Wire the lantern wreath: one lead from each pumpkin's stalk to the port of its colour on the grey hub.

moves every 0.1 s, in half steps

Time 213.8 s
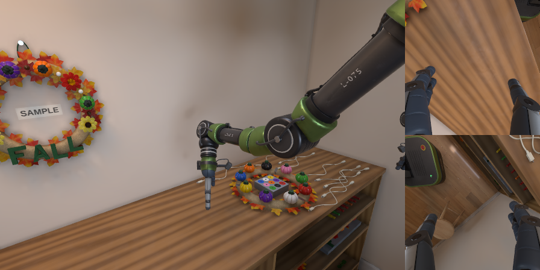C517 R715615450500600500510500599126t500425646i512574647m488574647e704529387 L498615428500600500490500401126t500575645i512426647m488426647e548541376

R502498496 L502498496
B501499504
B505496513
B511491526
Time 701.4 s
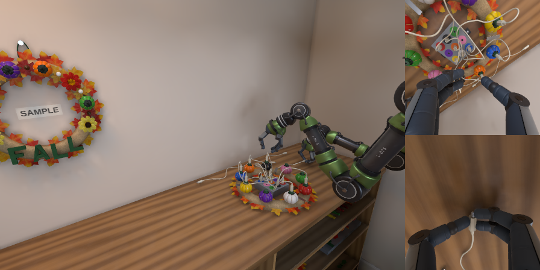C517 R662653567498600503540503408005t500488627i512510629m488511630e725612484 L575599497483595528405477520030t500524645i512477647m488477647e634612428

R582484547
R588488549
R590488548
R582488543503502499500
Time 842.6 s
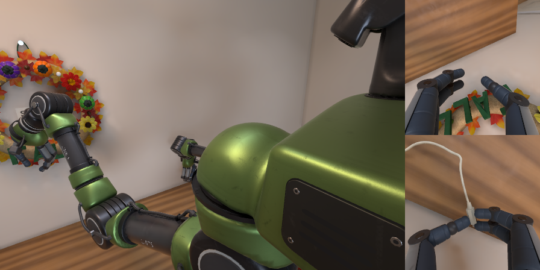C517 R476641503501600504458504409005t500488627i512511630m488510630e533575427 L360568408471593524404474488030t500524646i512477647m488477647e438587362

R508422492e503448499 L503422497e498426504
R507426494e502440501 L504426500e498428504
R508430497e501434503 L504430500e499432502
R509436495e499430502 L504436500e501436503
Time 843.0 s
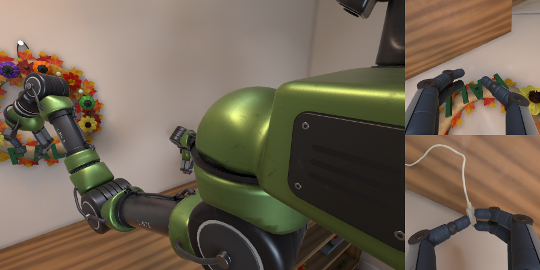C517 R476630502501600504458504409005t500488627i512511630m488510630e533567427 L361557408472593524404474488030t500524646i512477647m488477647e438576362

R509436495e499430502 L503434499e499436502
R509436495e499428502 L503436499e499436502
R507434494e499428502 L503434499e499434502
R507432494e499428502 L504434500e499434502
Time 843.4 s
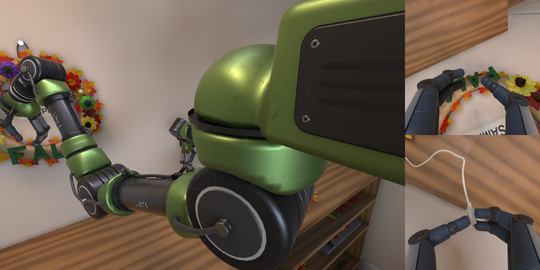C517 R476620502501600504458504409005t500488627i512511630m488510630e533558427 L360547408472593524404474488030t500524646i512477647m488477647e438566362

R507434494e499428502 L504436500e501436503
R509442495e498420504 L504442500e502442501
R509454495e498420506 L505454498e503452499
Re496444505
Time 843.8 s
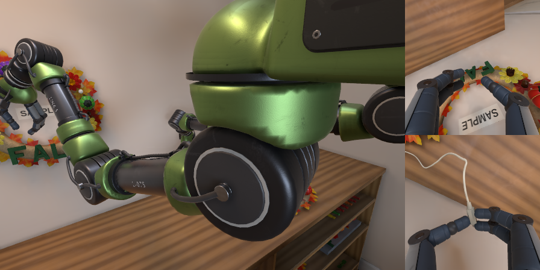C517 R476611502501600504458504409005t500488627i512511630m488510630e533547427 L361538408471593524404474488030t500524646i512477647m488477647e438557362

L503486499
L503494499
hold
hold
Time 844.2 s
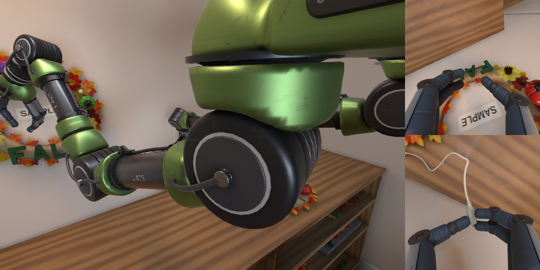C517 R476610502501600504458504409005t500488627i512511630m488510630e533544427 L360537408472593524404474488030t500524646i512477647m488477647e438555362

hold
hold
R510470496
R512444496
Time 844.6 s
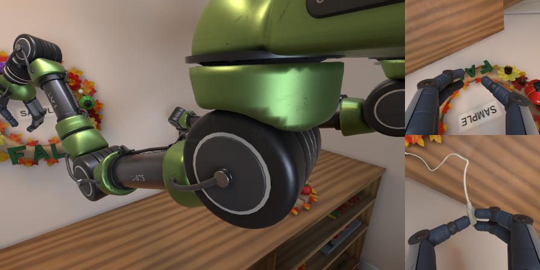C517 R476609502501600504458504409005t500488627i512511630m488510630e533545427 L361537408471593524404474488030t500524646i512477647m488477647e438555362

R515414500
R516398502
R517380507t500507497m500493496
R516370509499500502500
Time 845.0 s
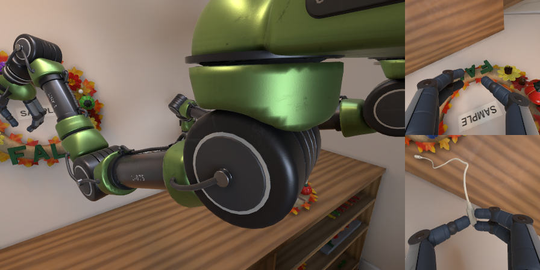C517 R478593504501600504458504409005t500488628i512511630m488510630e534548427 L361537408471593524404474488030t500524646i512477647m488477647e438555362

R517360511498498506500
R518356514498494510500
R520354515498490516500
R521354517497488523500
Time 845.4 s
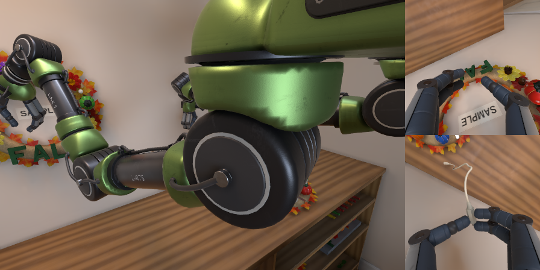C517 R479571506495600503461501408005t500488628i512511629m488509629e535541430 L360537408472593524404474488030t500524646i512477647m488477647e438555362

R523354518496484531500
R524358516495480537500
R526366515494478541500
R527376513495476543500
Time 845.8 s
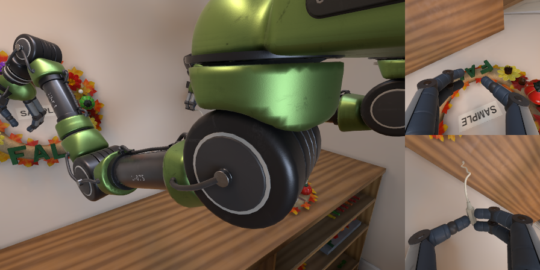C517 R482549509476597499471491405005t500488628i512511629m488509629e540537436 L361537408472593524404474488030t500524646i512477647m488477647e438555362

R528390510495474543500
R532400507494474545500
R533408503494474545500
R535416499494476545500
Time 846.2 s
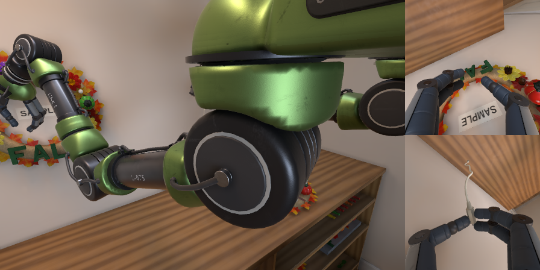C517 R485533510454588491488483402005t500488628i512511629m488509629e547535442 L361537408472593524404474488030t500524646i512477647m488477647e438555362

R537424494494476545500t500508496i500492496
R539430490494476545500
R543436485494474545500
R547438481494474545500
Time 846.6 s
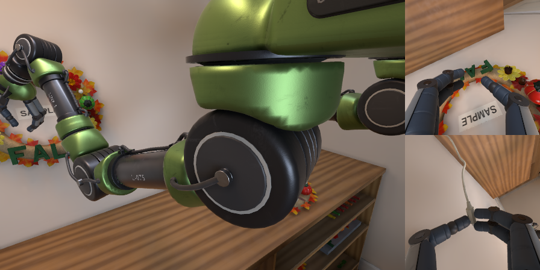C517 R490522509436575481505479402005t500488628i512511630m488509629e556537447 L361537408472593524404474488030t500524646i512477647m488477647e438555362

R552444474494474545500
R556446469493476547500
R564450460493476547500
R573454450494474545500
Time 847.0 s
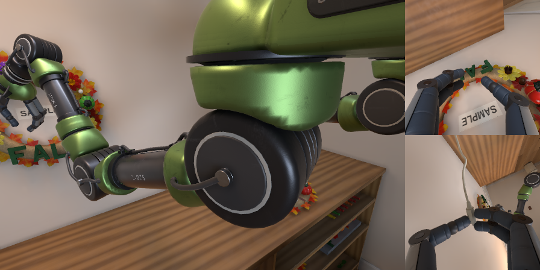C517 R497515505424559471521480404005t500488628i512511630m488509629e566543451 L361537408471593524404474488030t500524646i512477647m488477647e438555362

R584460438494474545500
R594464424495476543500
R603472413495478539500
R607478404495480533500
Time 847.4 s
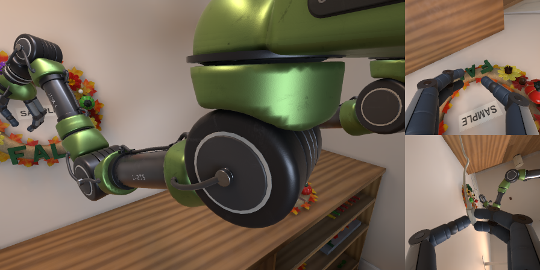C517 R510508494417539460537484408005t500488628i512511630m488509629e578554452 L361537408472593524404474488030t500524646i512477647m488477647e438555362

R606486401496484526500
R602492400496486520500
R596496404496490514500i500492495m500495498
R588498409498492510500
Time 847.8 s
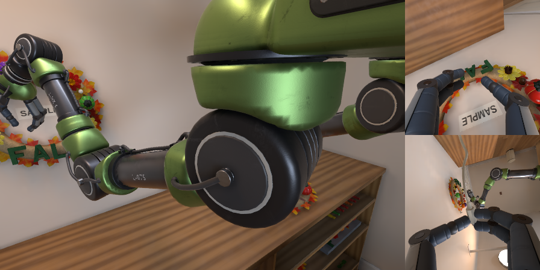C517 R528506477416527453545488412005t500488628i512511630m488509630e588565450 L361537408471593524404474488030t500524646i512477647m488477647e438555362

R578502417
R566504430
R546502452
hold
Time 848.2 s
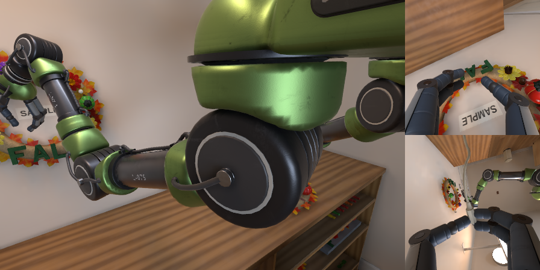C517 R538506467416526452547488412005t500488628i512510630m488509630e596570448 L361537408471593524404474488030t500524646i512477647m488477647e438555362

hold
R502500494
R502500496
hold
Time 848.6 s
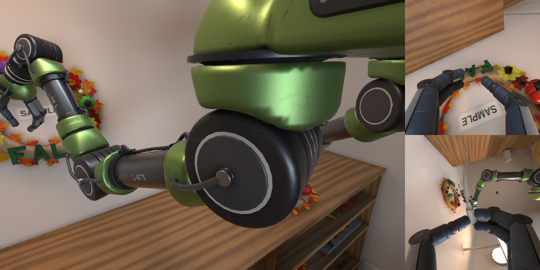C517 R538507467416526451547488413005t500488628i512510630m488509630e596571448 L361537408471593524404474488030t500524646i512477647m488477646e438555362

hold
hold
hold
R502498496
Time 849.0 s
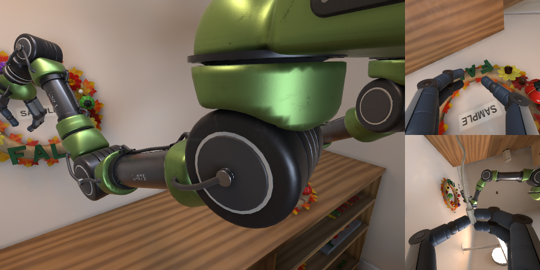C517 R539507467416526451547488413005t500488628i512510630m488509630e596571448 L361537408471593524404474488030t500524646i512477647m488477646e438555362

hold
hold
hold
hold
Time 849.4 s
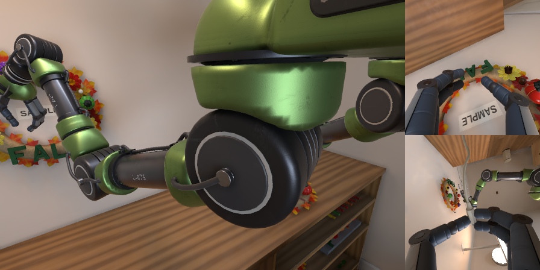C517 R539507466416526451547488413005t500488628i512510630m488509630e596571448 L361537408471593524404474488030t500524646i512477647m488477647e438555362

hold
hold
hold
hold
